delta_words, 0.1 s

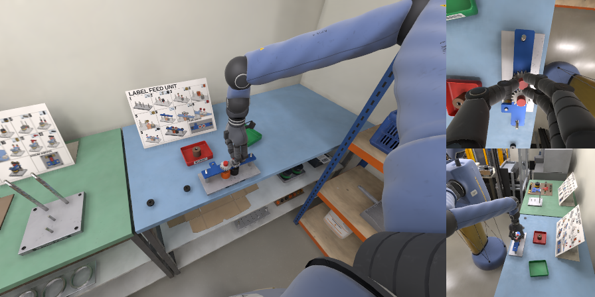R 47 558 524, 0 100 0, 44 0 -90, 6, tips 0 -14 175, 15 14 177, -15 15 178. Base. Camera 674, 0 70 72, 100 0 0

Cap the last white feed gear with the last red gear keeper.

R right 1 down 6 close 6t500520490i500483493m500482492 B500500500
